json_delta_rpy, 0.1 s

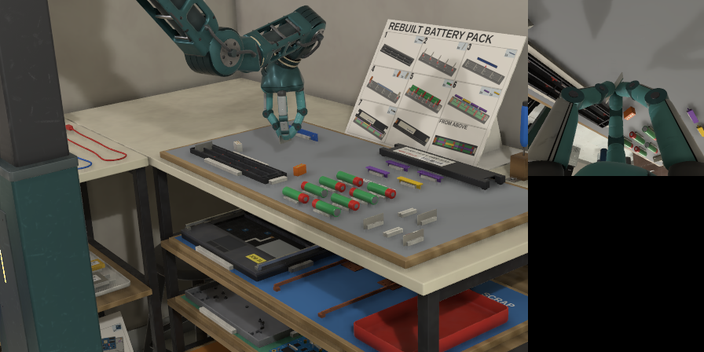R 519 140 77, -4 -8 -100, 33 -94 6, 1, tips 0 -10 152, 7 4 152, -7 4 152. Base. Camera -549 -1343 594, 53 79 -32, 81 -58 -6

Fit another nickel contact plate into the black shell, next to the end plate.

{"arm": {"position": {"x": -18.1, "y": 21.9, "z": -1.1}, "rotation": {"roll": 0.3, "pitch": -0.5, "yaw": -3.8}, "grip": 0.00}}
